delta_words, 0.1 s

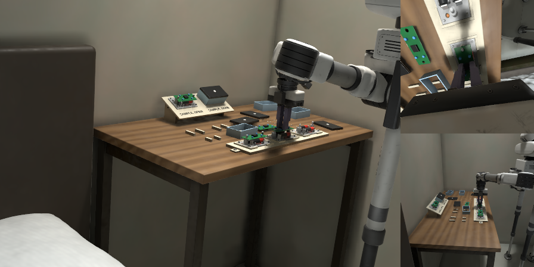R 306 426 1723, 0 100 -1, 70 -1 -71, 13. Base. Camera 480, 2 27 96, 100 -9 0

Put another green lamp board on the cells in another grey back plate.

R down 6 close 3 B500500500
